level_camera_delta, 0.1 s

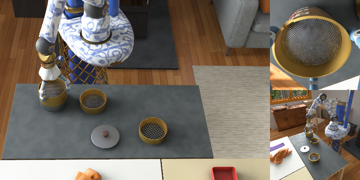R -277 1347 1153, 4 100 -7, 54 -8 -84, 120, tips 0 -73 147, 58 31 147, -58 30 147. Base. Camera 1441, 5 75 66, 100 -7 0

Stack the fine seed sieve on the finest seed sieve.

R500500500500500500505t500497500i503501500m497502500 B500500500
